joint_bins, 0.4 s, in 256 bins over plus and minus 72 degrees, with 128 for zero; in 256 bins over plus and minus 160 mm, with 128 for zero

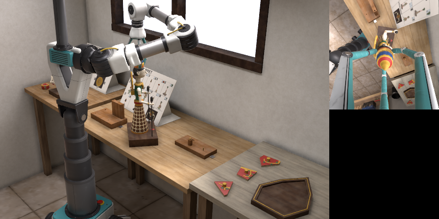R joints 117 54 -90 120 -66 100 -40, 351 -161 436, 0 0 -100, 32 -95 0, 51, tips 0 -31 199, 28 17 199, -27 16 199. Torso joints 396. Base. Camera -1298 -1364 1104, 77 48 -42, 53 -85 0

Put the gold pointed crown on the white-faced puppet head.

128 128 128 128 128 128 128 82 128 124 129 134 131 129 122 131 129 128 128 128 128
